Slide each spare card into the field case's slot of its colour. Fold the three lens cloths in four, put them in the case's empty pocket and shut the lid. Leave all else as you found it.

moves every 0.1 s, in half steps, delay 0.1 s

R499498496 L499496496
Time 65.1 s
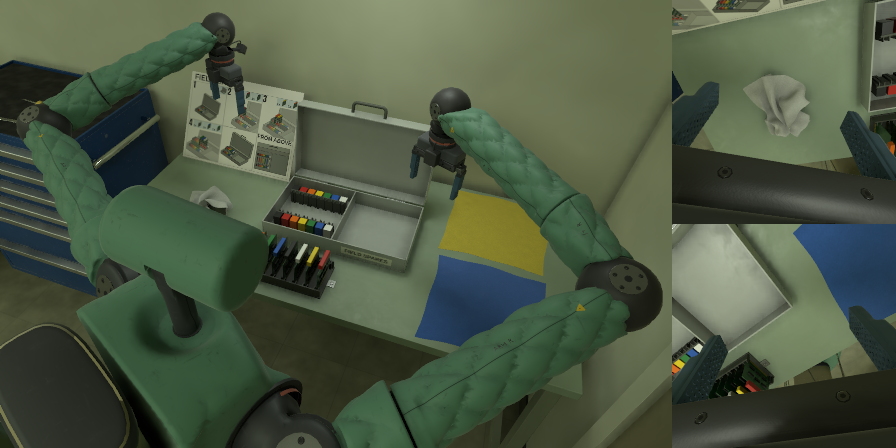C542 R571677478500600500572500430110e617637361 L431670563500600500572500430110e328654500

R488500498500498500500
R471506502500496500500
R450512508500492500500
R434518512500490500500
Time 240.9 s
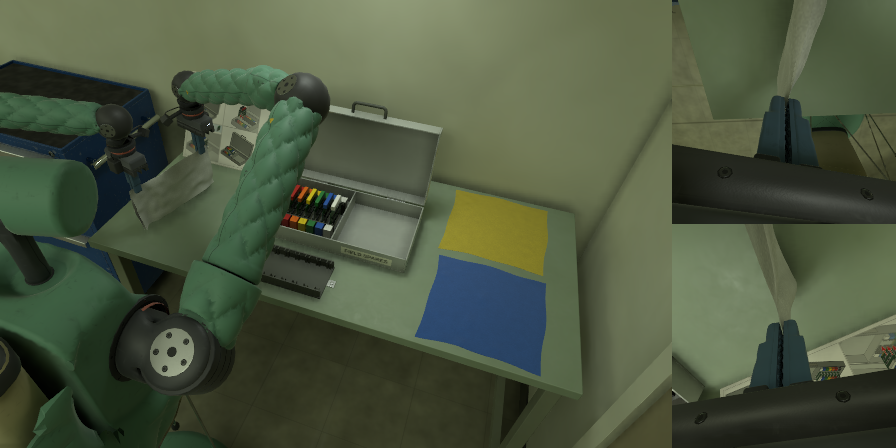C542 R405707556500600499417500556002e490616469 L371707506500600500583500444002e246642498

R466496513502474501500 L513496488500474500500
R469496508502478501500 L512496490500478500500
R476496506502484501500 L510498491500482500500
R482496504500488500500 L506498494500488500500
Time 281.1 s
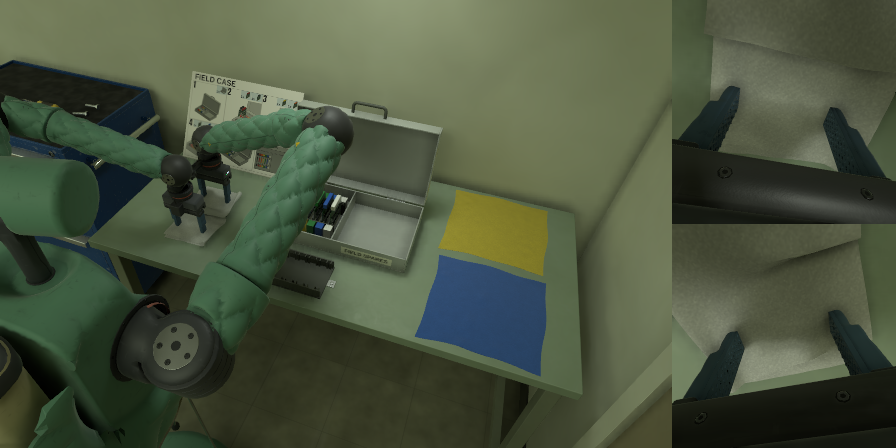C542 R414744544498600496406500534077e504635472 L402744508501600503594500465077e281656523

R505500510 L495500483
R507500511 L495500483
R507500511 L495500483
R507500511 L495500483
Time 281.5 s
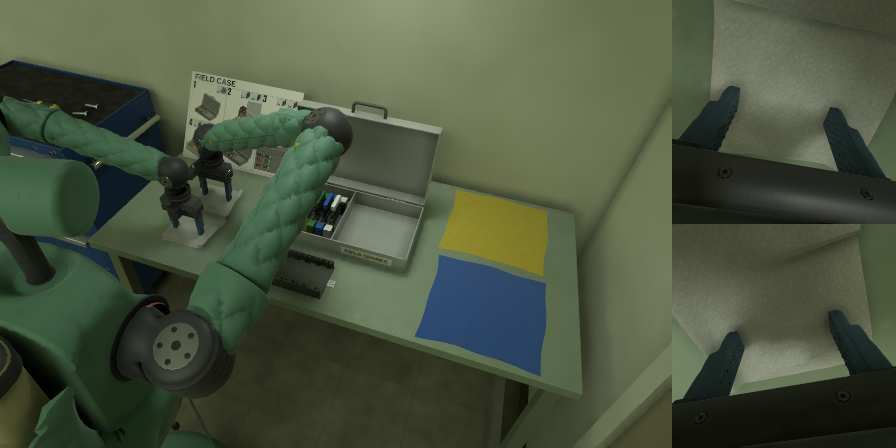C542 R415744546498600496406500534077e504636472 L401744506501600503594500465077e281656523

R507500511 L496500482
R507502511 L496500482
R507500511 L496500482
R506500513 L495502483
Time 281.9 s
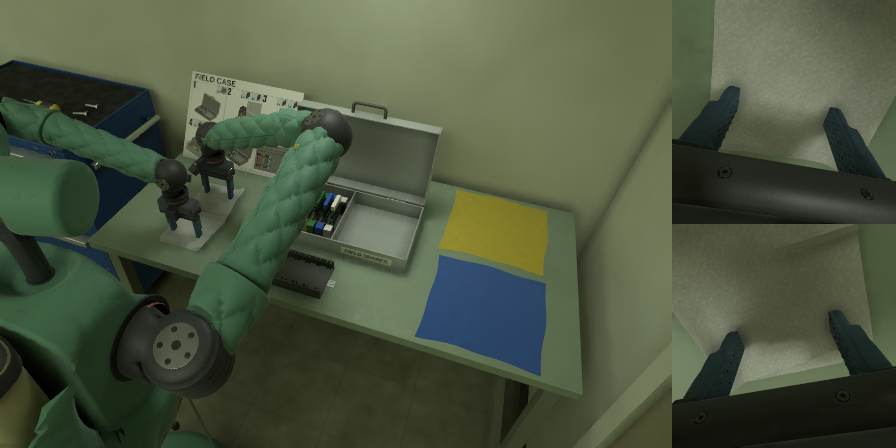C542 R416744549498600496406500534077e503637472 L400744503501600503594500465077e280656522

R506502513 L495500483
R507500511 L497500484
R505500508 L497502484
R506500506 L498500489
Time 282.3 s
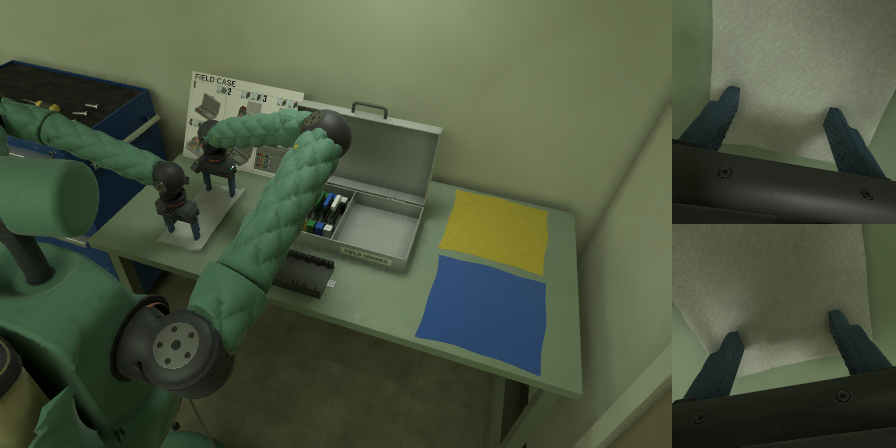C542 R417744551498600496406500534077e503639473 L399744501501600503594500466077e280656522

L499500491
hold
hold
hold
R503488499501502498513 L499488496500500500514
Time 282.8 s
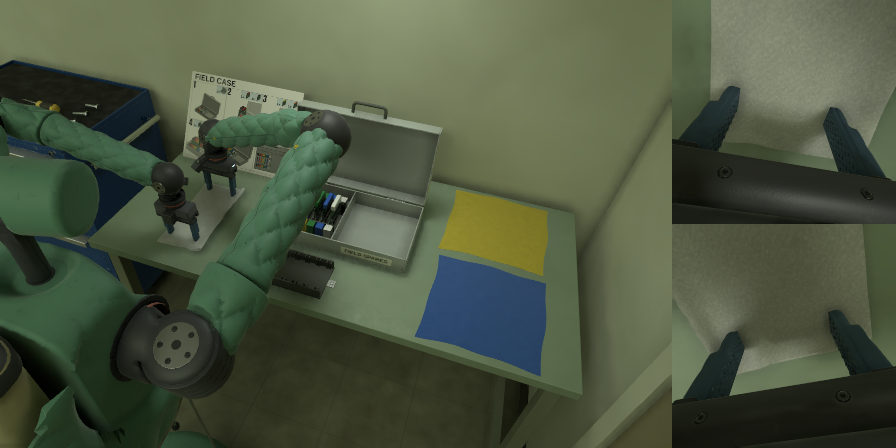C542 R418744552498600496406500534077e503639473 L398744500501600503594500465077e280656522

R504474499 L497474497501502498500
R503456497 L497456497503504499500
R505444493500506500500 L494446498503506499500
R513442488499516502500 L489442502503514499500
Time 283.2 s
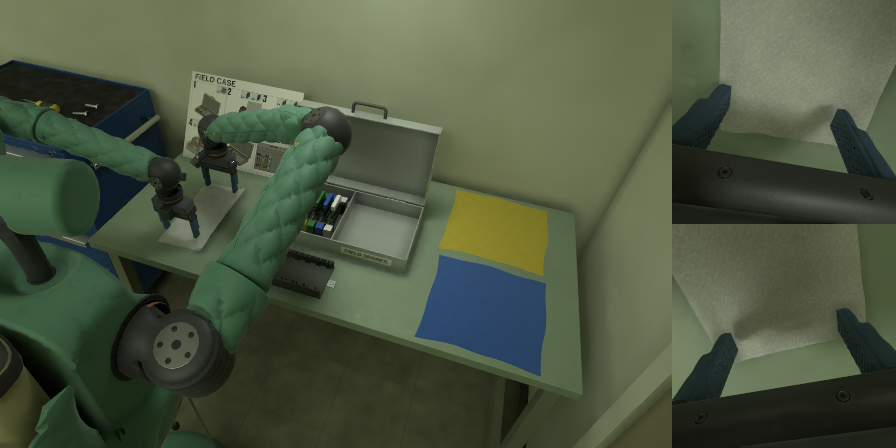C542 R418739552499600496407501535090e503636472 L398738500502600504593500464091e278655521

R521448482499524502500 L482448508502524501500e468484482
R527458478497530501500 L478458515502532501500e463488480
R527468473498534499500 L477468517500534500500e464498481
R525474473500536500500 L478476520500534500500e466506483
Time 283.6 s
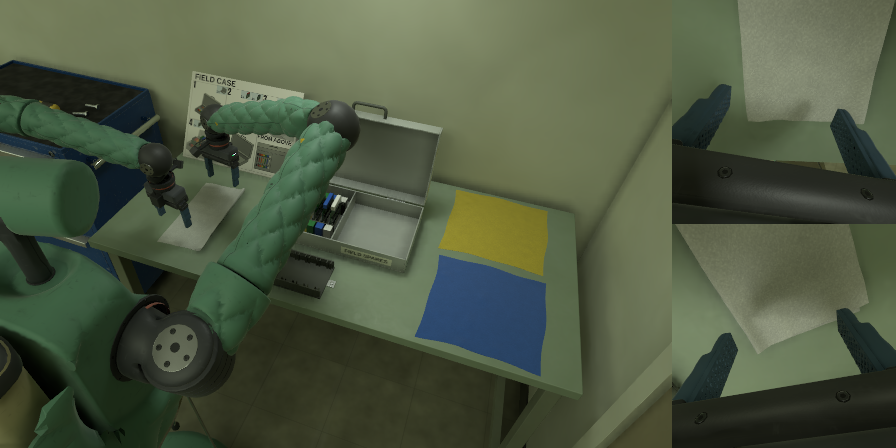C542 R422729549498600495414500552090e507630468 L394729502503600505585500448091e272650517

R521478471500536500500 L480478520502534501500e467508486
R522478470499536502500 L482478521502536501500e469508487
R520480467499536502500 L483478524500536500500e475508487
R517478466500534500500 L487480523500536500500e478508490
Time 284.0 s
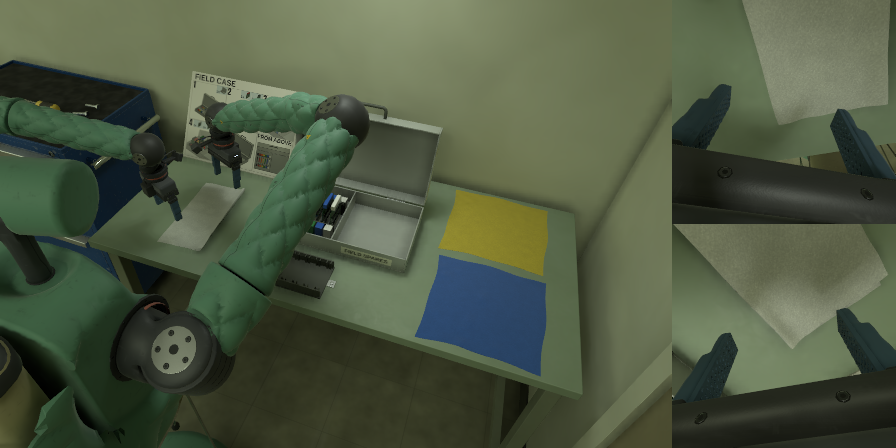C542 R426725543496600496430500572090e511624462 L389725507504600504570500428091e264651513

R515480465498534499500 L489482526501534498500e478510490
R511482468497534501500 L489484524503534499500e484508492
R510484465499536502500 L491484524502536501500
R508486467500536500500 L495486526500536500500
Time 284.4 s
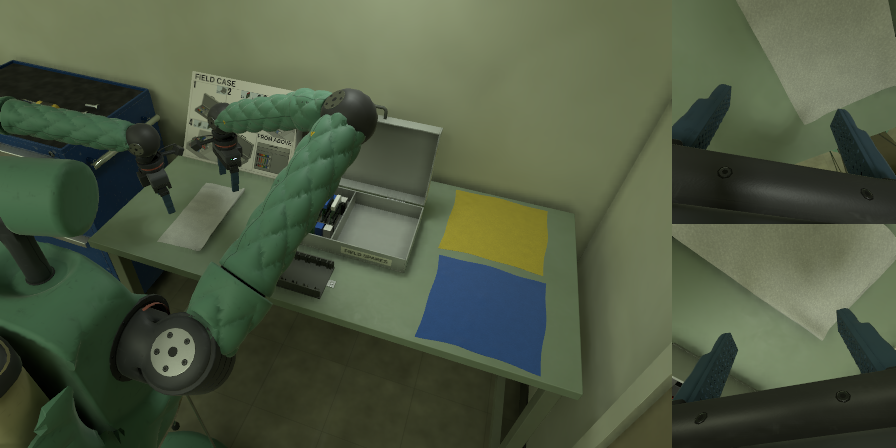C542 R429722537495600496450500587090e514618457 L387722512506600503550500413091e259651510

R506486466500534500500 L499486527500534500500
R501490467499534502500 L501490526501534498500
R501490467499534502500e495480490 L504492525501534498500
R497494467499536502500 L505494523500536500500
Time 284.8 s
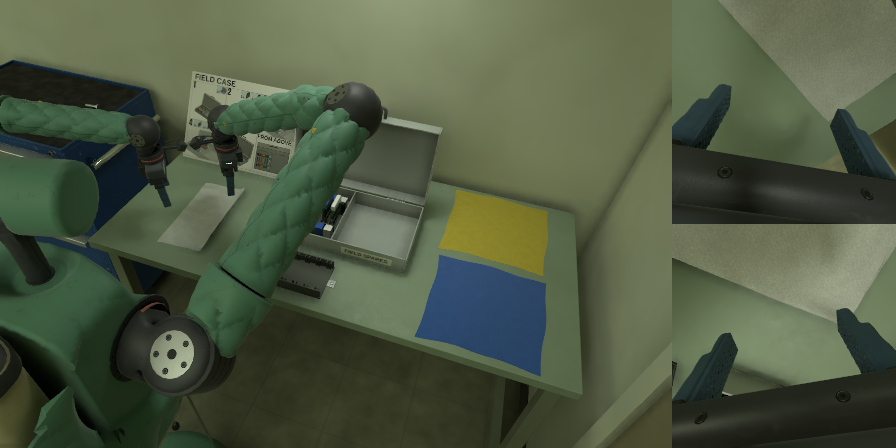C542 R430720531493600498473500596090e516612452 L386720518507600502527499404091e258653510

R494494468500536500500 L506494524502536501500
R494496468500534500500 L509494522503534499500e512504508
R493494472500534500500 L512494521501534498500e516502510
R491496471499536502500 L512494519500534500500
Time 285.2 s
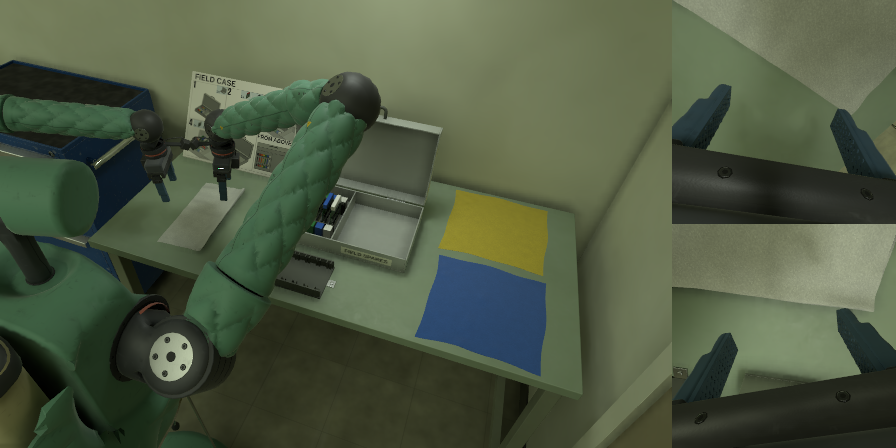C542 R428719525493600500498500600090e514605448 L388719524508600500502500400091e258654510

R490494475499534502500 L513496517500534500500
R490496475499532502500 L514496515500532500500
R490496480500528500500 L512496513501528498500
R491496484500522500500 L512496508501522498500
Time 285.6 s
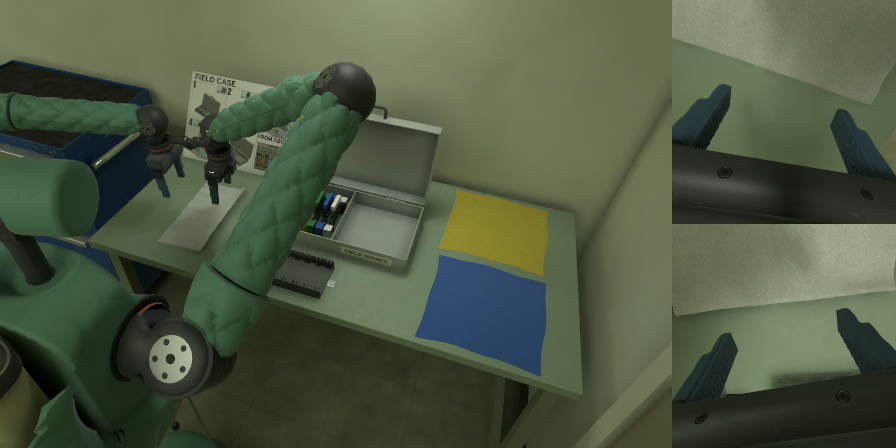C542 R426719520492600501522501598090e511599445 L390719527508600498478499402091e261654512

R493496489500514500500 L509496505500516500500
R498496493500508500500
L503496499502502501500
hold
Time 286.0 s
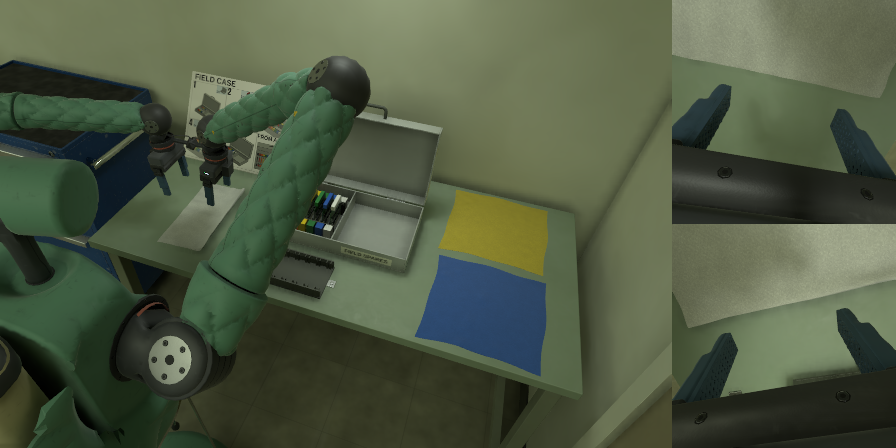C542 R425719518493600502531501595090e508596444 L391719529508600497469499405091e263655513

hold
R499506497502498501500 L506506496
R498516499 L510518495e517504511
R496528501 L517530493499498502500
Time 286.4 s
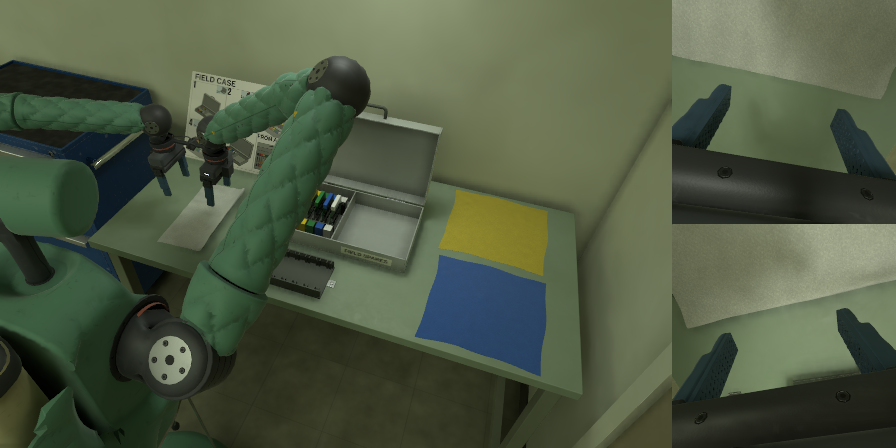C542 R425720518492600502530500595090e508596444 L392720529508600498469500405091e263655513

R497536501501500498500 L519536494501498503500
R496542501 L522540493501500503500
R494542500499500496500 L522544493501502503500
R496542501 L517544493501500503500
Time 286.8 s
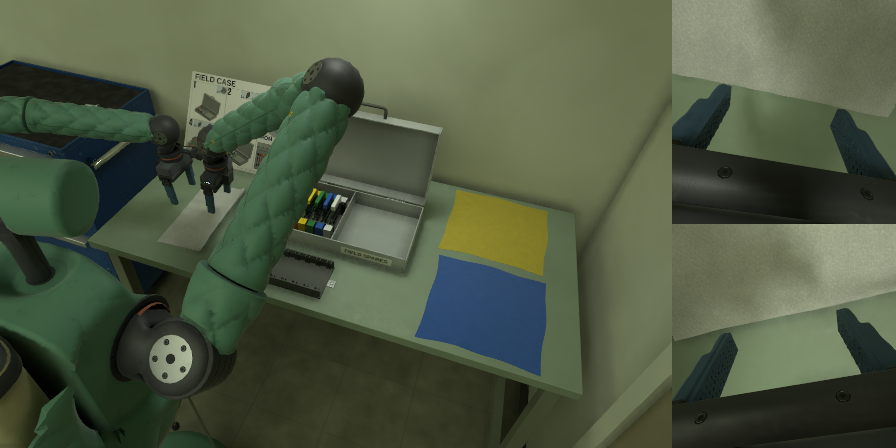C542 R424728519493600502530500595090e506599448 L396728528507600498470500405091e267656516

R498544499 L513544494501500503500
R499546497501500498500 L508544495501500503500e521518514
R499544497 L505542498e519516511
R501534498 L503534499
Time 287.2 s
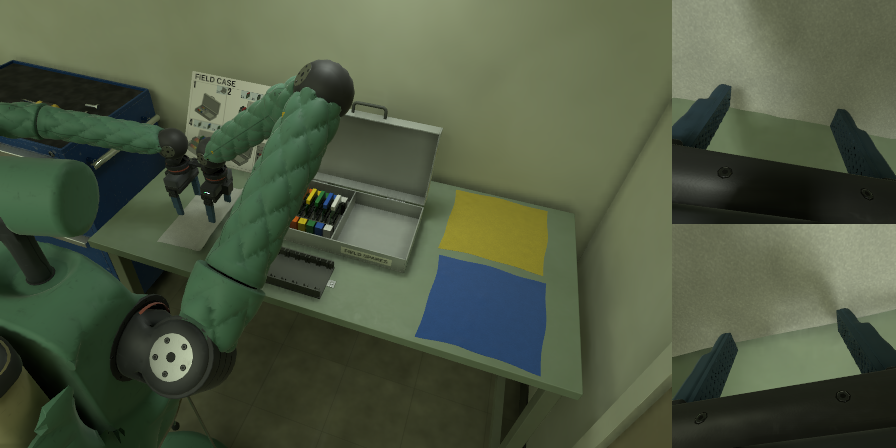C542 R423738519495600502530500595090e502602454 L398738527505600498469500405091e272660519

R501524498 L501524496
hold
L501500498
hold
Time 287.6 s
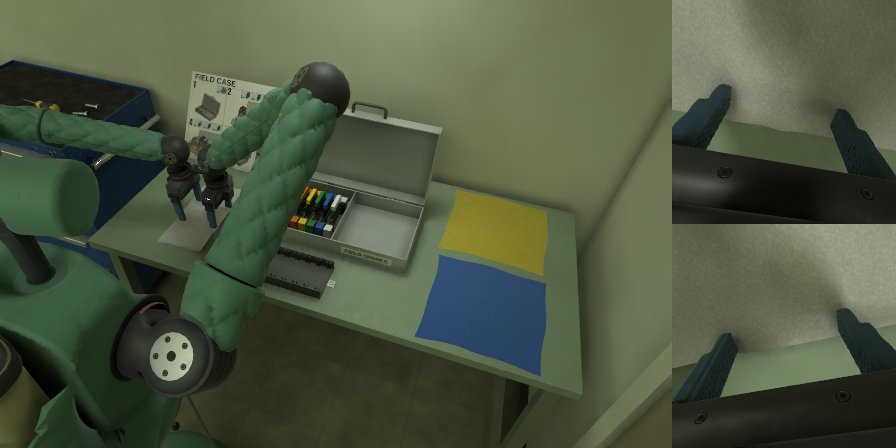C542 R423742519496600502531500595090e500604457 L398742527505600498469500405091e273662520

hold
R501498498
R501500498 L501500496
R501502498 L501502496
R501504498 L501504496
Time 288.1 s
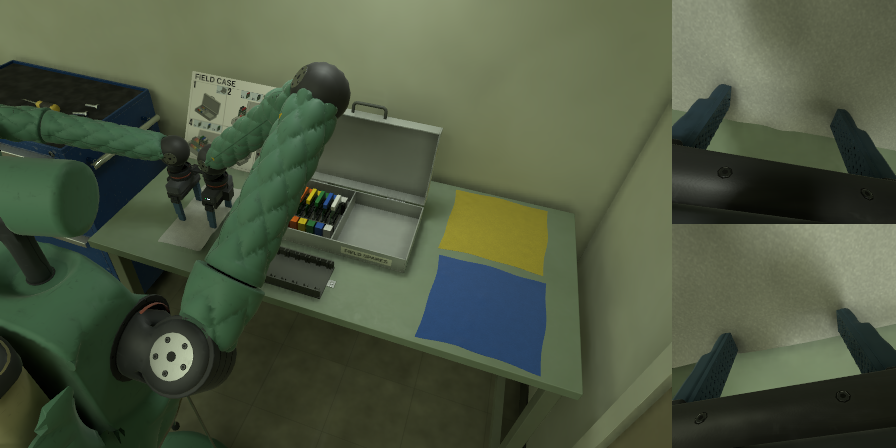C542 R423742519496600502531499595090e500604457 L398743527505600498469500405091e273662520

R501504498 L503504499
R501504498 L503504499
R501504498 L501504498
R501504496 L501504496
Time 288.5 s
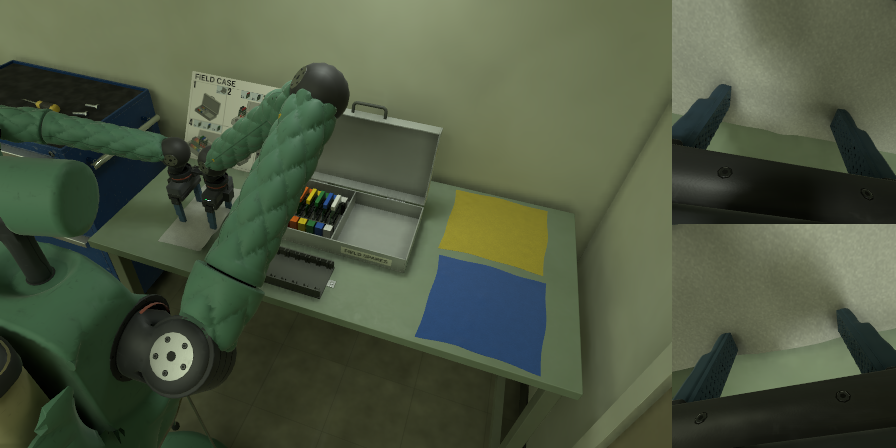C542 R423744520496600502531500595090e499605457 L398744528505600498469500405091e273662520

R501504496 L501504496
R501504498
hold
hold
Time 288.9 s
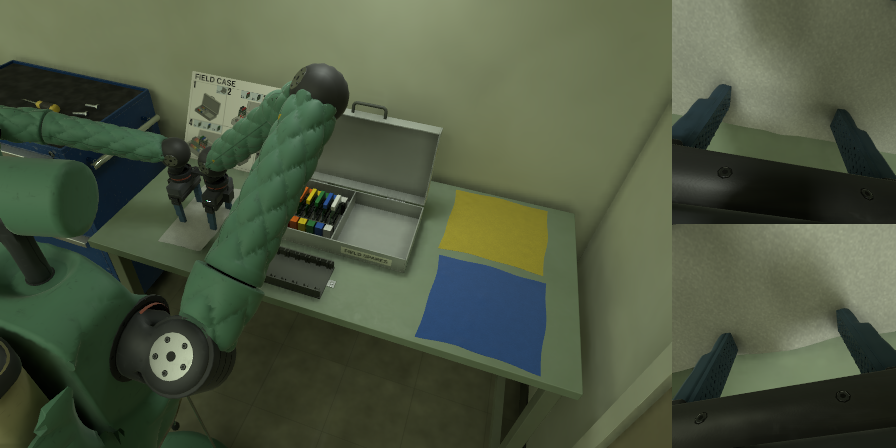C542 R423744519495600502531500595090e499606458 L398744527505600499469500405091e273663520

R501504498500500500490 L501504496500500500490
R501504498500500500490 L501504496500500500490
R501502498502500501490 L501504496500500500490
R501502496502500501490
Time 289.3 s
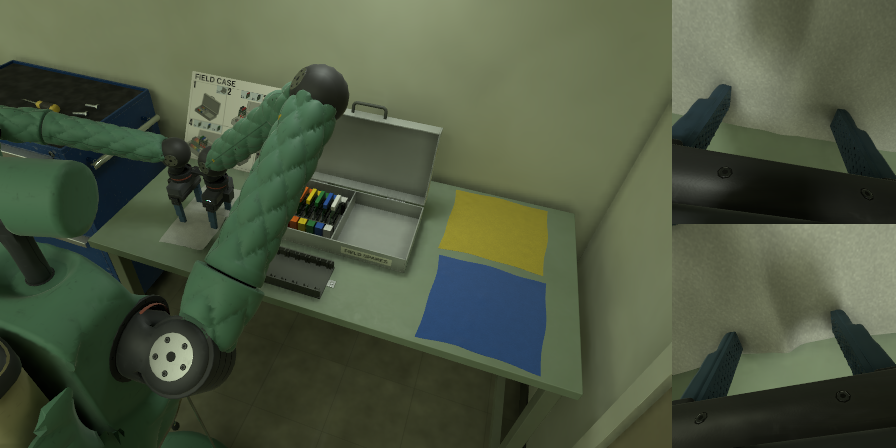C542 R423744520496600501531500595081e499606458 L398744527504600499469500405091e273663520

R501502496500500500490
R501502496500500500490 L501504496500500500490
R501502498502500501490 L501504498500500500490
R501502496502500501490 L501502498500500500490
